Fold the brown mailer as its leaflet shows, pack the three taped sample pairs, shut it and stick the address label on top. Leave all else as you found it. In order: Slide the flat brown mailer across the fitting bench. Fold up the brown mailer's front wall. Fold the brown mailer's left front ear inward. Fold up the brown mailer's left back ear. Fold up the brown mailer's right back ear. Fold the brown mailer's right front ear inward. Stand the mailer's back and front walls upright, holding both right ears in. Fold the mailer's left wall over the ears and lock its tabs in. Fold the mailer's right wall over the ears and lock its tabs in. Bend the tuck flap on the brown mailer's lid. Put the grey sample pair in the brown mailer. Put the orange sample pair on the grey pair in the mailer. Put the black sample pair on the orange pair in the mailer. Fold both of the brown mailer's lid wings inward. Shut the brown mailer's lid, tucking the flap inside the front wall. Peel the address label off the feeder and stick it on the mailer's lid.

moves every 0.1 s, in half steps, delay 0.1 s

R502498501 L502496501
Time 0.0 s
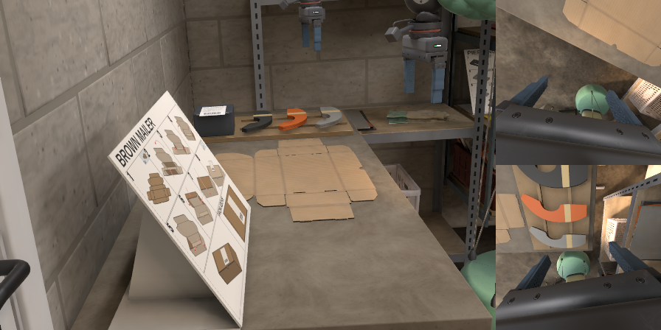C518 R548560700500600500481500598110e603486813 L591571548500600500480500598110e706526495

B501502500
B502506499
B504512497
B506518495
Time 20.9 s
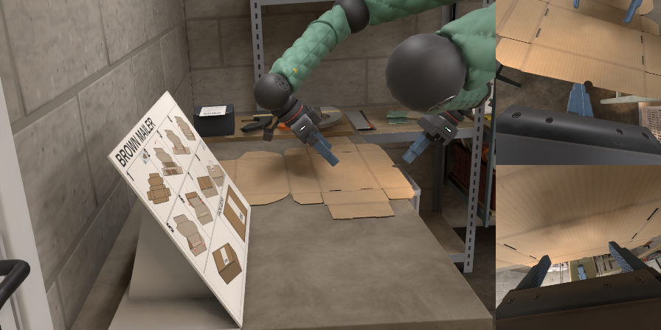C518 R545609570564577500501500600110e577530671 L588615565433574500500500600000e567541460

R501498498 L501506496
hold
hold
hold
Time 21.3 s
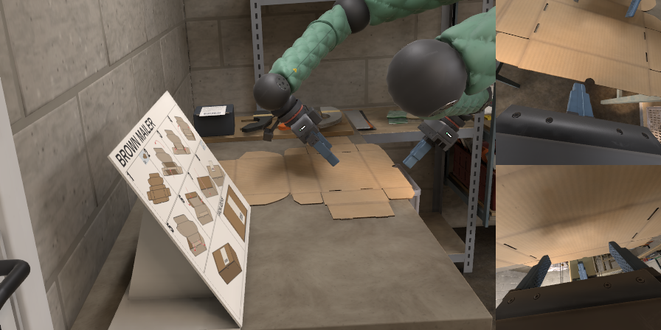C518 R545609570564577500501500600110e577531671 L588616565433574500500500600000e567542459

hold
hold
R501496498
hold
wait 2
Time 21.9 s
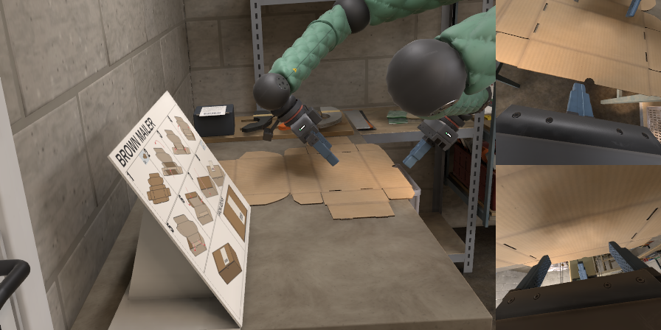C518 R544609570564577500501500600110e578531671 L588616565433574500501500600000e567542459

R504520499 L504522499
R506540498 L504542499e507520496
R506544498 L493538498e505510495
R501530498 L479518498e501494489
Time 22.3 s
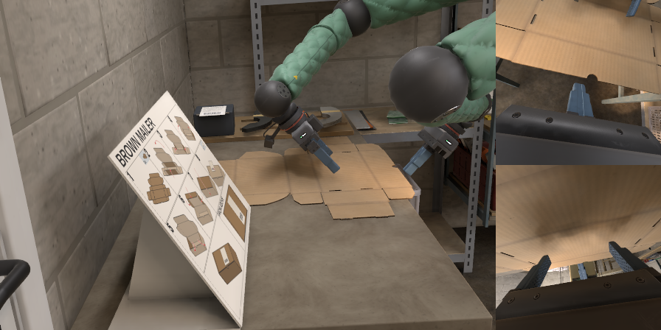C518 R545615570564576500501500600110e578533670 L588622565433574500501500600000e568545460

R502518499 L475502499e497486482
R502512499 L479490500
R502514499 L485476498
L491468498
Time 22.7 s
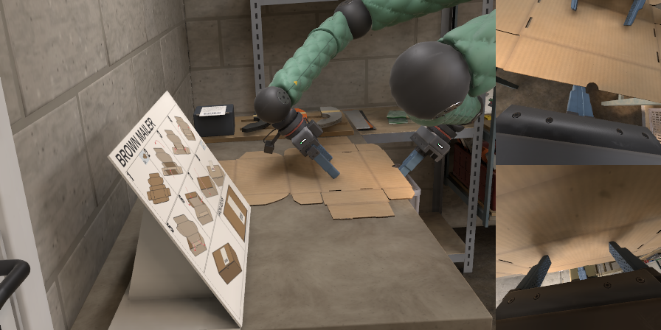C518 R545617570565576500501500600110e578535669 L583622565433574500501500600000e568542458

R504514499 L489460499e493472490
L483454498e490464488
L477450500e492464486
L471452500e493464483
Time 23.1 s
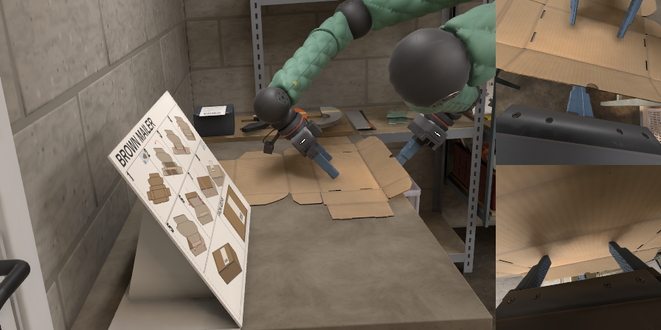C518 R545617570565576500501500600110e578535668 L581614565434575500501500600000e566537456

L460456499e495462481
L454460498e494458477
L448466500e496464478
L442472500e498468478
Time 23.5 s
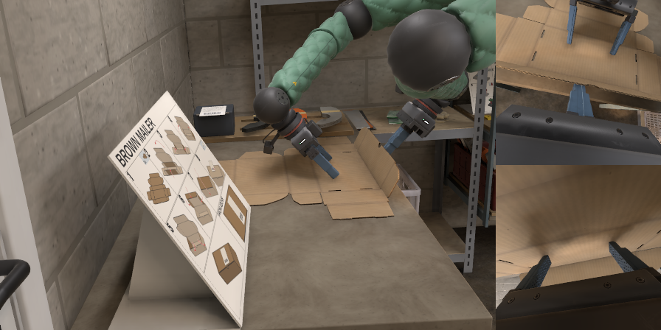C518 R545617570565576500501500600110e578535668 L572606565434575500501500600000e565529453

L435486499e500476479
L433496498e501480481
L437510499e502490483
L448520498e502498491
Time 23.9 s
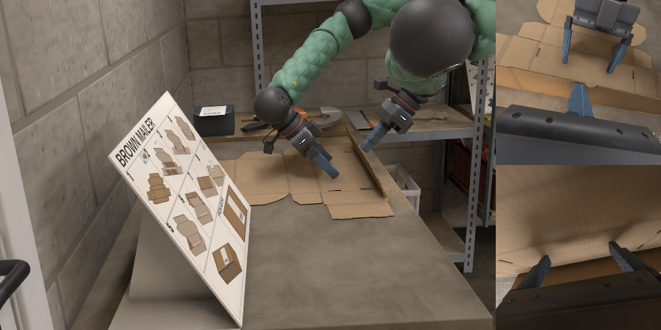C518 R545617570565576500501500600110e578535668 L559606565434575500501500600000e565526450

L462522498
L477518498
L483516498
L481520499
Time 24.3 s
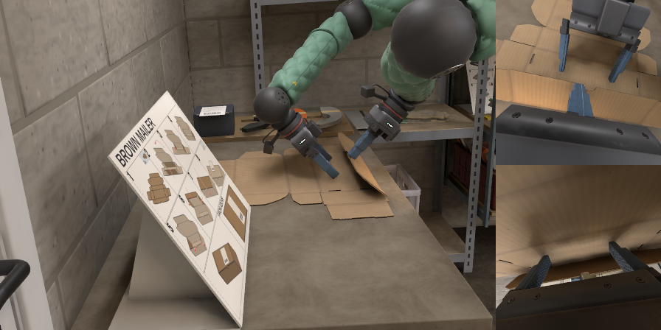C518 R544617570565576500501500600110e578535668 L555609565434575500501500600000e566526450

L481524499
L481528499
L481532499
L481534499
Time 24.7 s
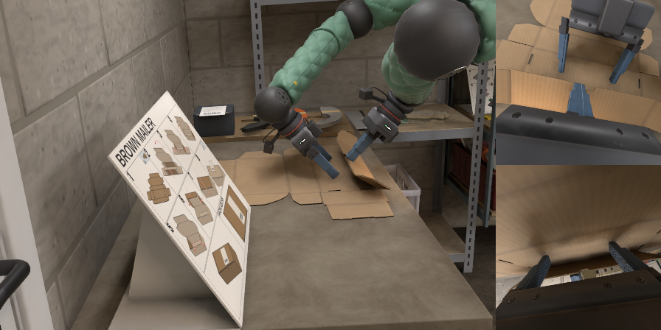C518 R545617570565576500501500600110e578535668 L554610565433574500501500600000e566527450

L481536499e502514501
L481536499e502514501
L483534498e502514501
L489526499e502512499
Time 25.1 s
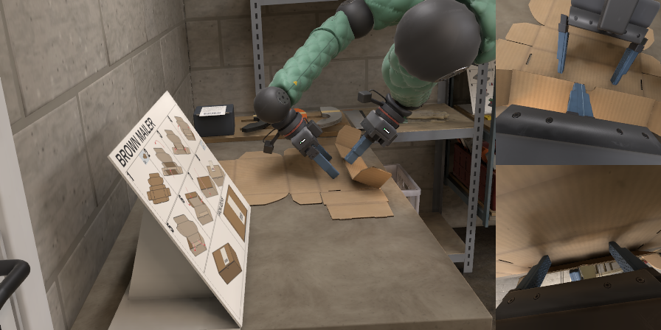C518 R544617570565576500501500600110e578535668 L552613565433574500501500600000e566528450

L508496498e499498498
L529474498e499494498
L560466498e499496502
L581470498e499506504
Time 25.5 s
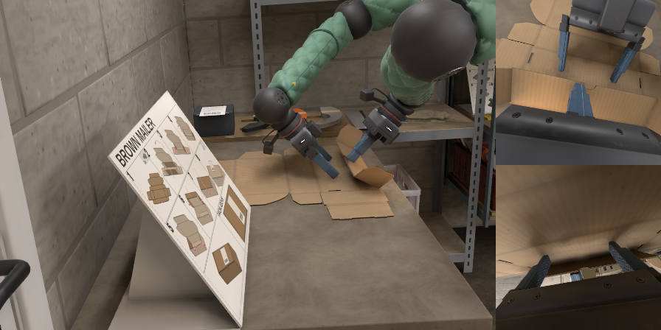C518 R544617570566575500501500600110e578535668 L557609565433574500501500600000e565527450

L587486499e499516513
L579500493501500496500e504520505
L555514458499500475500e517506450
L532522421499500452500e534486391
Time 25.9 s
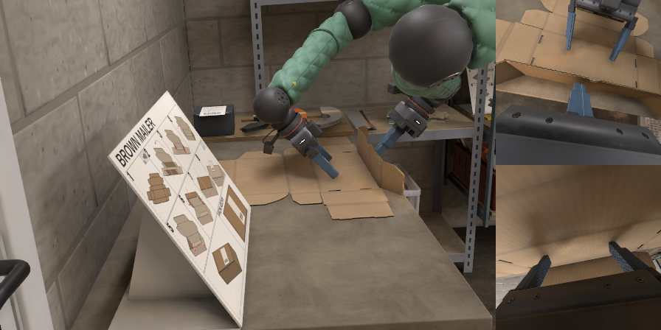C518 R544617570565576500501500600110e577535668 L573609562438579500501500600000e567530449

L522522400500500440500e546474367
L522520399499500438500e551472370
L522518400499500438500e552468382
L522514407500500442500
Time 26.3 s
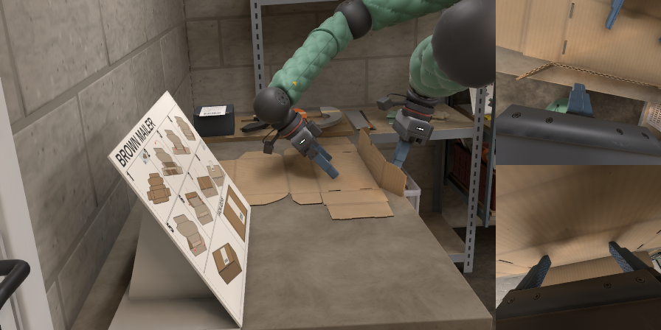C518 R544617570565576500501500600110e578535669 L577614542477597500501501600000e576524423

L516510429500500454500
L511506456500500471500
L505502480
L503500495499500496500
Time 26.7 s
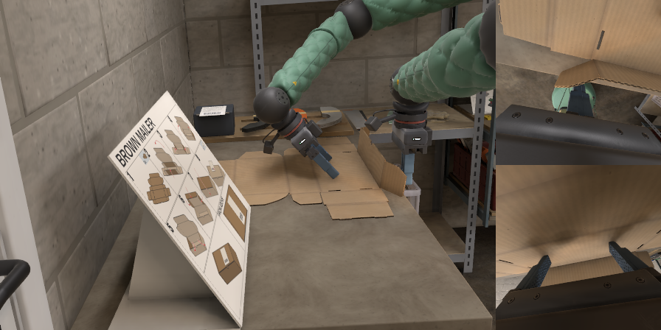C518 R544617570565576500501500600110e578535669 L579615531499600500501500600000e583522411

hold
hold
hold
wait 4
L486508487
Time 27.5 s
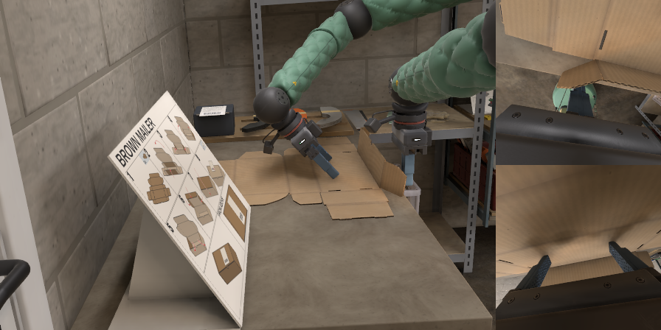C518 R544617570565576500501500600110e578535669 L579615531500600500501500600000e583522412

L468516476
L453514465e513494480
L445504466e510486483
L446498476e502486493
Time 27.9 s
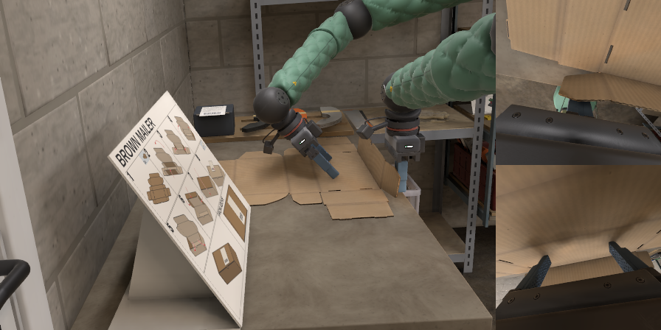C518 R544617570565576500501500600110e578535669 L572618525500600500501500600000e586520408

L448498492
L449498510
L451498524
L459498538
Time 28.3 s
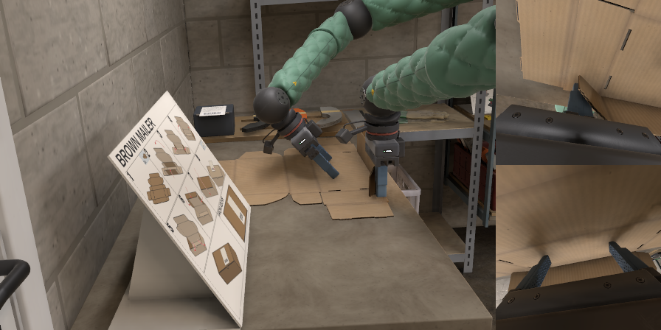C518 R544617570565576500501500600110e578535669 L560618525500600500501500600000e583519410

L468498550
L480498555e467506553
L494498554
L508496550
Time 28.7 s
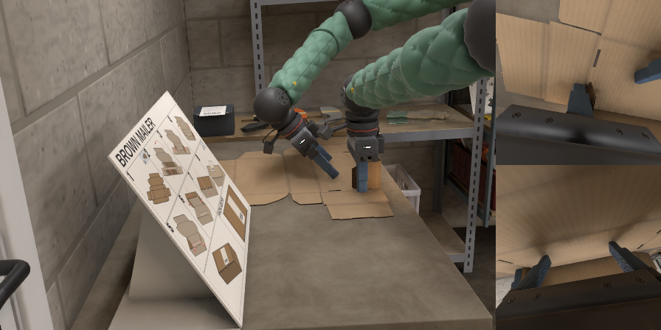C518 R544617570565576500501500600110e578535669 L554618535500600500501500600000e577520420

L522498548
L530498540
L533498530
L528498519
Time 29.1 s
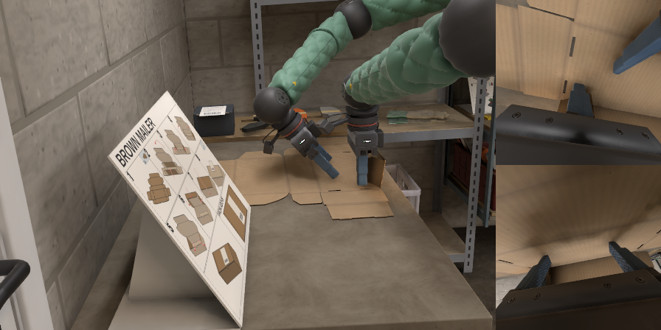C518 R544617570565576500501500600110e578535669 L559618544500600500501500600000e574522426

L522498511e495506512
L513498503e497500505
L501498498
L480498481
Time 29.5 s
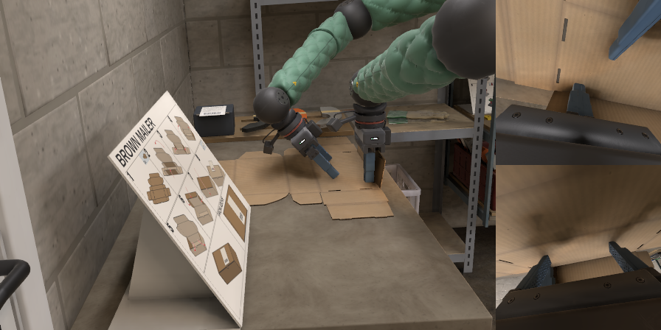C518 R544617570565576500501500600110e578535669 L562618546499600500501500600000e574522427

R506510498 L458498460
R504496499 L459498441
R500484500500500506500 L478498436e525492454
R480480516500500529500 L499490442e523486456
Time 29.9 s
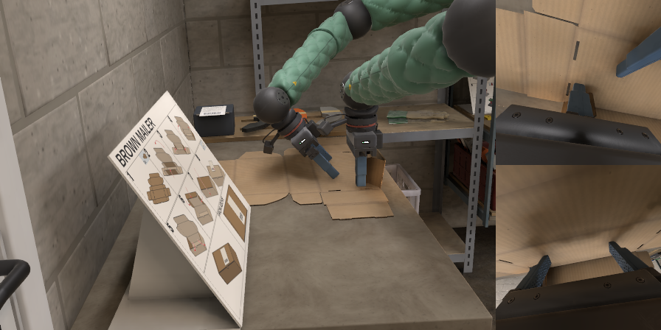C518 R544617570565576500501500600110e578534669 L555618537500600500501500600000e578521419

R458484536500500554500 L502482448e522486461
R447492548500500566500 L463470456e515480471
R445498548499500565500 L418464465502498499540e505482488
R442512547501500562500 L383468474508498500500e498488501
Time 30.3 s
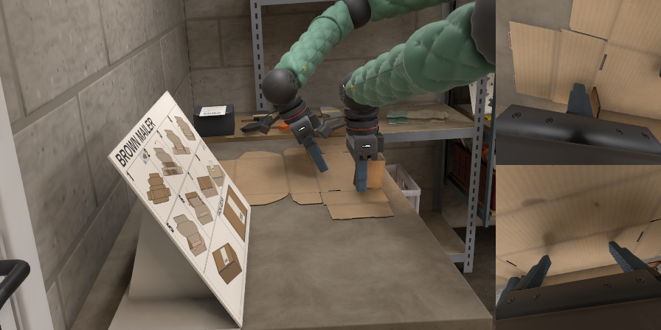C518 R537615576538592500501500600110e581527679 L552615527500600500501500600000e581517412

R449528541501500556500 L383482481510500499500e494498508
R470528525499500535500 L412490489510500499500e493508512
R490522509500500515500 L446494494506500500500e493510512
R502516501 L479496498e494508510
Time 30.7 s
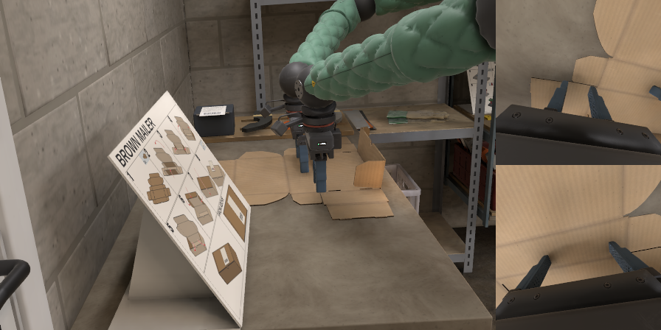C518 R527618584500600500501500600109e587524688 L528610523501600507500493600040e582515412

L494498500501500502500
hold
hold
hold
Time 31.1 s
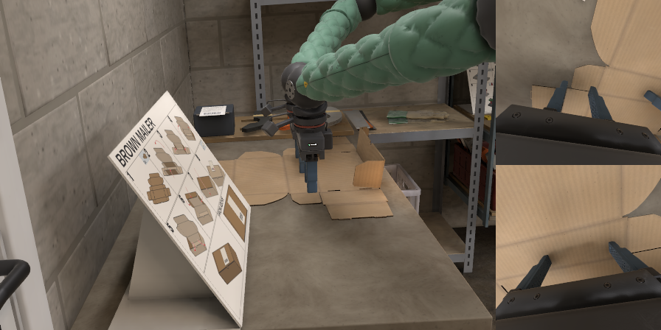C518 R526619584500600500501500600109e587524688 L526610523500600508501492600040e581515412

hold
L501522504
L498542507
L498544507
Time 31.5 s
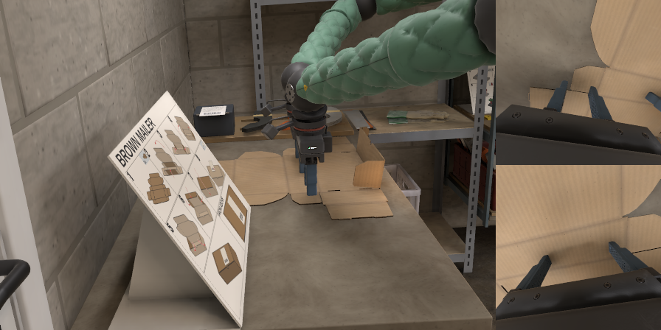C518 R526619584500600500501500600109e587524688 L526615523500600508501492600040e581518414

L500528506
L503514510
L502504514
L502502514
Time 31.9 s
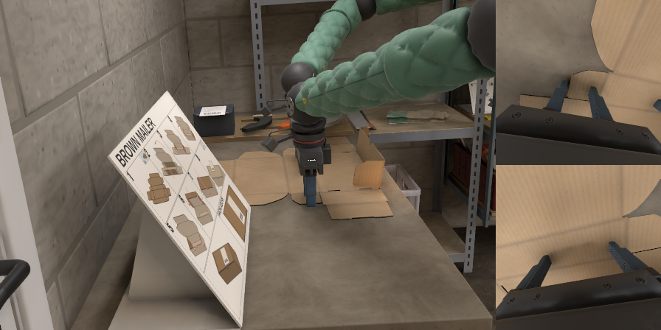C518 R526619584500600500501500600109e587524688 L525619525500600507500493600042e580520416

hold
L502496506504502499500e496502507
L502490506506502500500
L502482508513500501500
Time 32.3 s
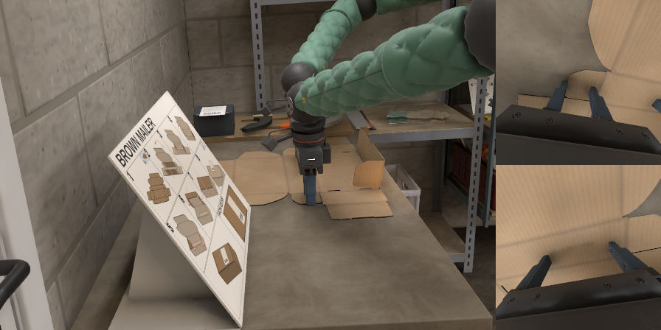C518 R526619584500600500501500600109e587524688 L525618525500600508501492600042e580519416

L503472510519500501500
L501464512529500500500
L502460516537500500500
L501458520544500500500
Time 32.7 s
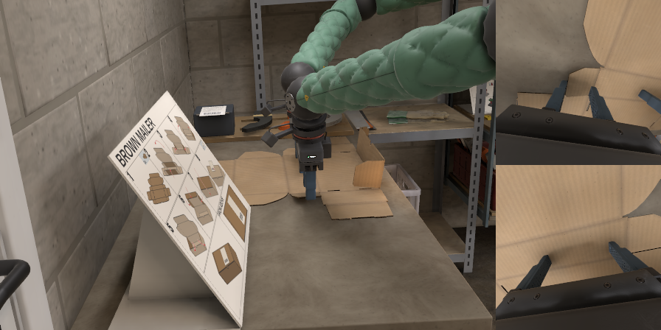C518 R526619584500600500501500600109e587524688 L525612526500597525501475597042e585521408

L503458524544500500500e535530463
L503462532544500500500e528534475
L502470539541500499500e523540485
L503482547529500500500
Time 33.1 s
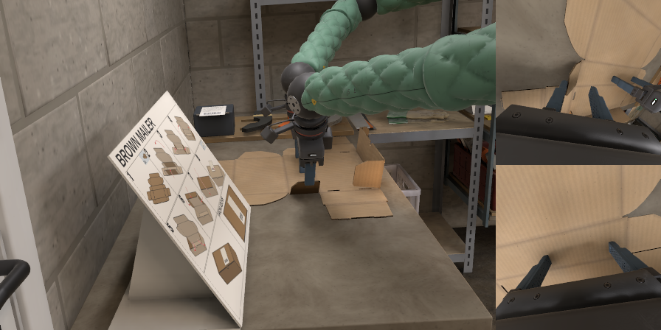C518 R526619584499600500501500600109e587524688 L525604531500586552501448586041e593526400

L503496555518500499500
L503510563506500500500
L504528565496500501500
L503546562485500500500e449510570
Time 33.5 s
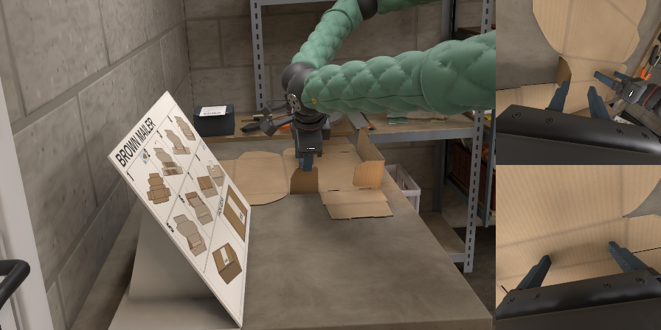C518 R526619584499600500501500600109e587524688 L525602542500583556501444583040e589528406

L503554557477500500500
L501538541473500501500
L504536528473500501500
L504528515480500501500
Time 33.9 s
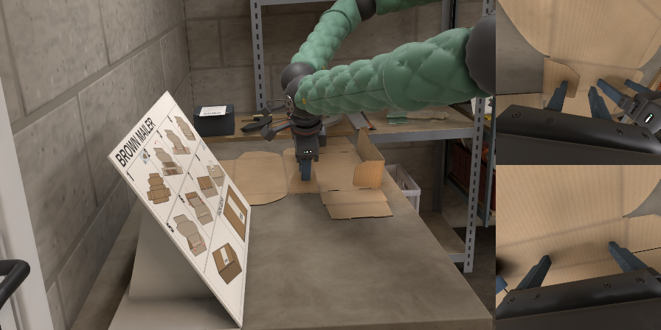C518 R526619584500600500501500600109e587524688 L525612550501590543501457590040e581528417

L502518508485500500500
hold
L502498499
L501478489504500501500e504494491
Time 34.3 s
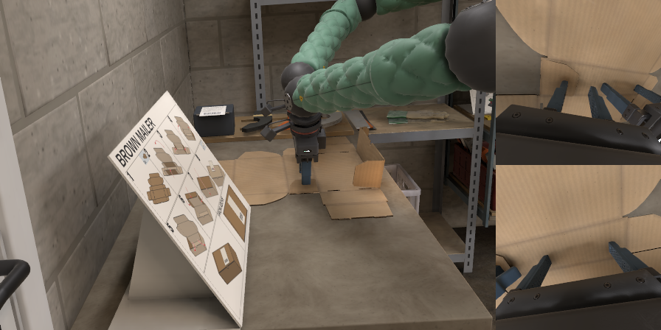C518 R526619584500600500501500600109e587524688 L526615552501594534500466594040e577526423

R505508503500500500460 L502456477508500500500e511486474
R505474517499500498460 L501446460506500500500
R503438541498500499460 L502452448500500500500
R502438574494500500500e538468556 L503452449486500502500
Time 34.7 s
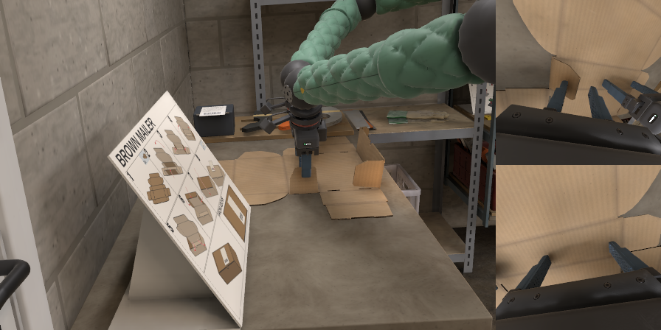C518 R526616586500600500501500600110e588523689 L525607546501593537501463593040e579523418

R504470605492500500500e554480566 L505454467471500502540
R505496621492500500460 L505466519463502500540
R500502618492500500462 L502484568460500499540
R497504588 L501512587465500499540e427482643
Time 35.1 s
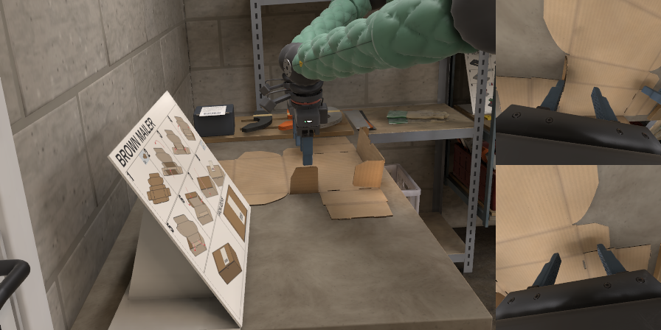C518 R527610611499600493501507600055e604517709 L526599547500599514501486599074e573512426

R499502550498500499500 L502538574471500500536
R503498518 L503570541482500501500
L505588511
L505572495e497546526
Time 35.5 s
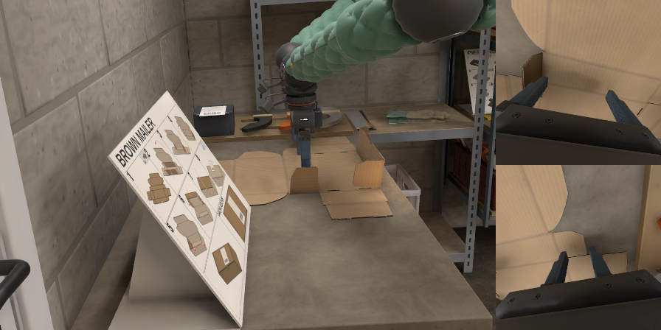C518 R526610618500600492500508600040e607517712 L526613557501600500501500600110e566516443

L503544497
L502524501
L502518501
hold
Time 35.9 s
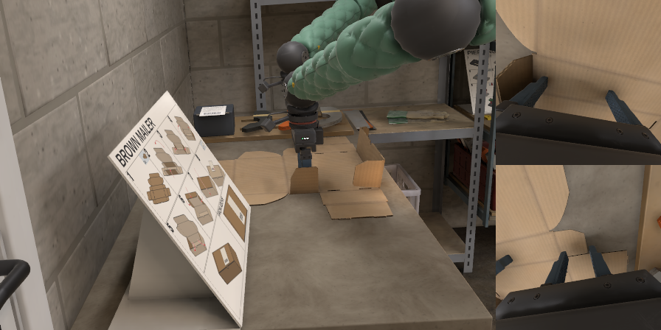C518 R527610618500600492501508600040e608517712 L526619557500600500501500600110e566518445

L502516499
hold
hold
hold
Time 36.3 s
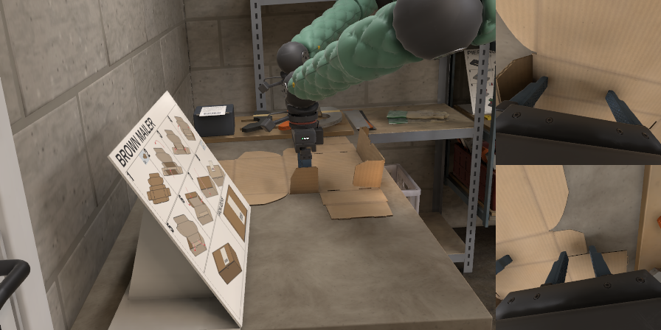C518 R526610618500600492501508600040e608517712 L526619557500600500501500600110e566519445

hold
R499520498
R499540496
R501544496
R500528494
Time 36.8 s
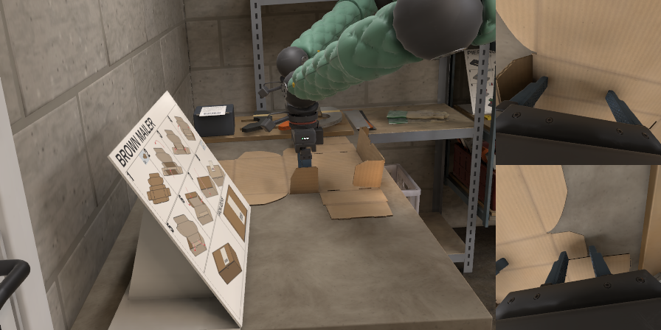C518 R526615618500600492501508600040e607520711 L526619557500600500501500600110e566519445

R501514489
R500502485
R500502485
R501500489498500501500
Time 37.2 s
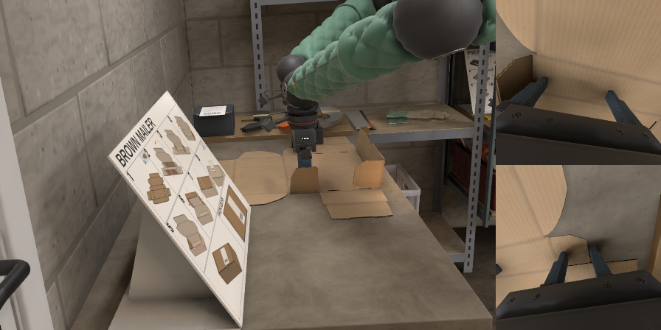C518 R526619616500600493501507600042e605522709 L526619557500600500501500600110e565519445

R502496491
R502490491494500500500
R501480489487500499500e503498503
R501470489480500501500
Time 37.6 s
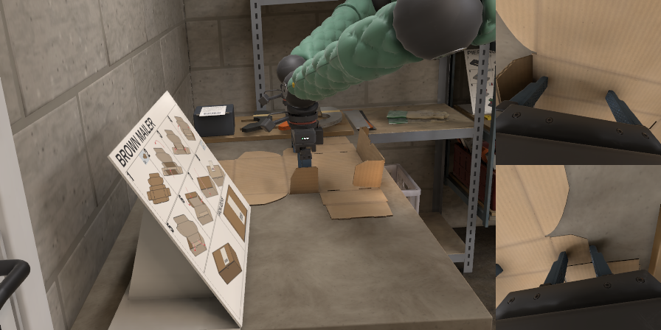C518 R526618616500600492501508600043e606521710 L526619557500600500501500600110e566519445

R502462485471500502500
R502460483463500500500
R502458479457500502500
R503460472455500502500
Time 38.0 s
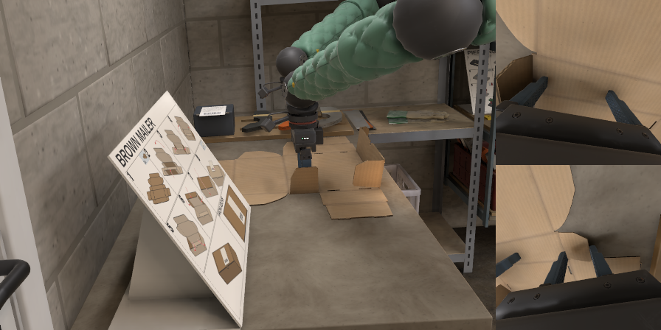C518 R526611615500596472501528596043e614521716 L526619557500600500501500600110e566519445

R502464464457500502500
R501468458458500499500
R501480450469500500500
R500496442482500501500e483522482
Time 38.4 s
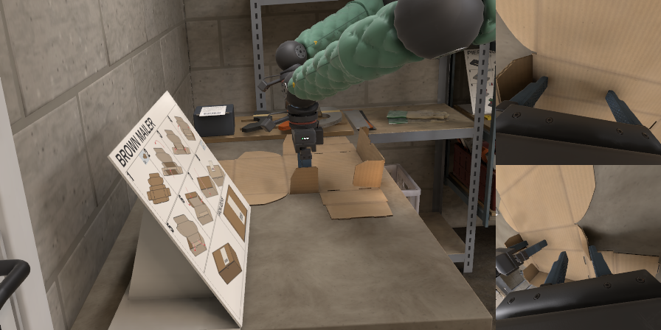C518 R526603610499584446501554584041e619525719 L526619557500600500501500600110e566519445

R501512435e465516470
R502528431502500499500e457516464
R501546437515500500500
R500550442523500502500
